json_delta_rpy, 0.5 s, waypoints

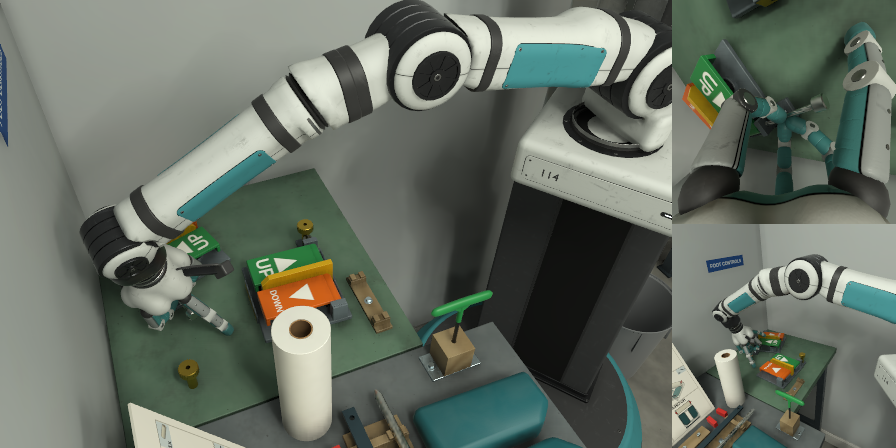R 549 -480 30, -36 -22 -91, 90 -33 -28, 3, tips 0 -9 133, 94 -31 143, 6 7 133, -5 9 135, -91 -30 144. Base. Camera 918 59 754, -61 -40 -69, -54 84 0

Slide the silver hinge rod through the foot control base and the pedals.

{"arm": {"position": {"x": 0.0, "y": -0.3, "z": -0.3}, "rotation": {"roll": -0.6, "pitch": 0.1, "yaw": 0.1}, "grip": 0.03, "thumb": {"thumb_x": 0.0, "thumb_y": -1.0, "thumb_z": 0.0}, "index": {"index_x": -0.5, "index_y": -0.5, "index_z": 0.5}, "middle": {"middle_x": 0.2, "middle_y": 1.0, "middle_z": 0.1}, "ring": {"ring_x": 0.0, "ring_y": 1.0, "ring_z": 0.0}, "little": {"little_x": 0.4, "little_y": 0.2, "little_z": 0.2}}, "base": {"forward": 0.1, "left": 0.4, "turn_left": 0.0}}
